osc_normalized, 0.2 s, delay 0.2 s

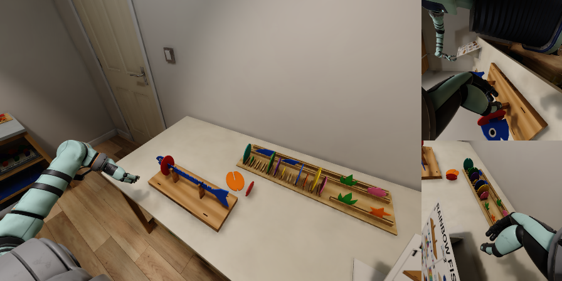R 501 -394 1054, -42 11 -90, 84 42 -34, 16, tips 13 25 105, 18 54 106, 4 53 106. L 319 527 915, 54 -3 -84, 5 100 -1, 10, tips 13 -28 104, 18 -51 105, 3 -51 105. Base. Head 30 33. Camera 127 38 1403, 67 42 -62, 50 -87 -6

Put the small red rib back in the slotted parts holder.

[0.001, 0.006, 0.002, 0.000, 0.000, 0.000, 0.60, 0.000, 0.000, 0.000, 0.000, 0.000, 0.000, 0.000, 0.000, 0.000, 0.002, 0.003, -0.003, -0.004, 0.000, 0.000, 0.73, 0.000, 0.000, 0.000, 0.000, 0.000, 0.000, 0.000, 0.000, 0.000, -0.102, 0.294, 0.091, 0.000, 0.000]
